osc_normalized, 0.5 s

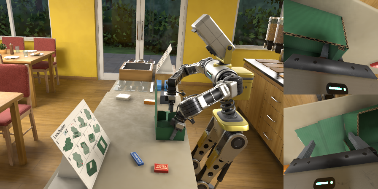R 296 -197 56, 0 13 -99, 4 99 13, 110. L 326 114 23, 33 -1 -94, 1 100 -1, 14. Base. Camera 540 1403 762, -2 -94 -34, -100 1 3

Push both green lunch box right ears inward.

[-0.137, 0.314, -0.006, -0.006, 0.001, 0.002, -1.00, 0.000, 0.000, 0.000, 0.000, 0.000, 0.000, 0.75, 0.000, 0.000, 0.000]
